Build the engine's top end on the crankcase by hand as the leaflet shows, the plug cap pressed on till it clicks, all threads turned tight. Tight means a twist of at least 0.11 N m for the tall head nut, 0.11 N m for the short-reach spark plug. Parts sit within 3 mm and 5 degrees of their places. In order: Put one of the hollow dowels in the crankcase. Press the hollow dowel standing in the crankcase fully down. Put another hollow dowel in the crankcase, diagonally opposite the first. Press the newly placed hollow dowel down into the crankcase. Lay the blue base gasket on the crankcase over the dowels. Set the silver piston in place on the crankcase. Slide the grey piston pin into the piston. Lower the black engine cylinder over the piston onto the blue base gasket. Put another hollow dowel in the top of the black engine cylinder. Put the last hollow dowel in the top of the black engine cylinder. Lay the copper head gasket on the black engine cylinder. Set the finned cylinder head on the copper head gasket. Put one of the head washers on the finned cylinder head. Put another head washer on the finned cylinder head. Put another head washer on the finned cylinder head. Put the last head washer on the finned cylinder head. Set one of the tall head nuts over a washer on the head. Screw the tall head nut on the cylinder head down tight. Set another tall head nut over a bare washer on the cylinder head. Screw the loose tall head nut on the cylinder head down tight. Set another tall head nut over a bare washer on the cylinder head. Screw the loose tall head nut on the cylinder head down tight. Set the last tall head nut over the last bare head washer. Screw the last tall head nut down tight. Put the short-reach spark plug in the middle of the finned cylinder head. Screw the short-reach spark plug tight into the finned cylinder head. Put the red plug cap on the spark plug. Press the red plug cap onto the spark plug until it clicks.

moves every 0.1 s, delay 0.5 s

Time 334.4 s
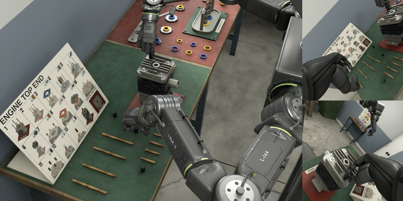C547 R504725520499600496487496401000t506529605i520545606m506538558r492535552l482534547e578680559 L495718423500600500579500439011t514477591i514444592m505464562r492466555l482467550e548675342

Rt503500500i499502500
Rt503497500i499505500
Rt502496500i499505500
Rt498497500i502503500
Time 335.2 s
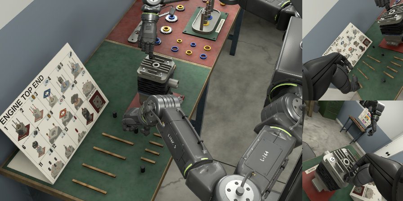C547 R504725520499600496487496401006t513525605i513550606m506538558r492535552l482534547e578680559 L495718423500600500579500439011t514477591i514444592m505464562r492466555l482467550e548675342

Rt504509499i497491498
Rt509511498i494488497
Rt511507499i495491498
Ri496493497
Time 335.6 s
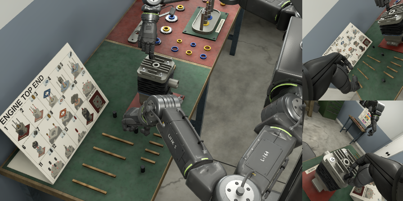C547 R504725520499600496487496401008t506524605i520552606m506538558r492535552l482534547e578680559 L495718423500600500579500439011t514477591i514444592m505464562r492466555l482467550e548675342

Rt510507498
Rt509509497i497492496
Rt509510497
Rt509511497i497491496
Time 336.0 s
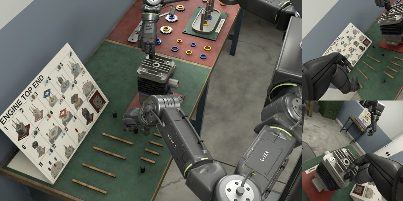C547 R504725521499600496487496401000t504531605i522545605m506538558r492535552l482534547e578680559 L495718423500600500579500439011t514477591i514444592m505464562r492466555l482467550e548675342

Rt509511496i497490496
hold
hold
Rt503500500i498501500
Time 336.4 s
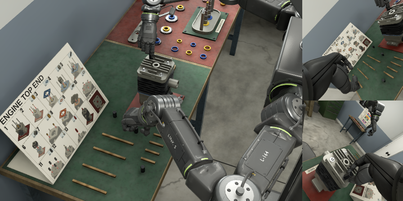C547 R504725520499600496487496401001t507528605i519547606m506538558r492535552l482534547e578680559 L495718423500600500579500439011t514477591i514444592m505464562r492466555l482467550e548675342

Rt503498500i499504500
Rt503496500i499505500
Rt500497500i501504500
Rt494499500i505502500
